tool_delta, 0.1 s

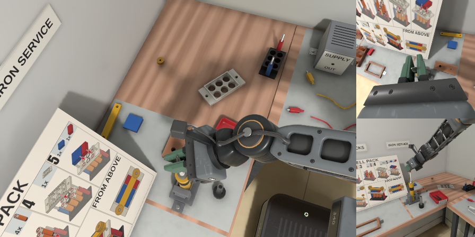R -54 576 161, -82 57 -4, -5 0 100, 10. Camera 828, -7 91 41, 100 8 0

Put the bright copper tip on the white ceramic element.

R489500507500500500491
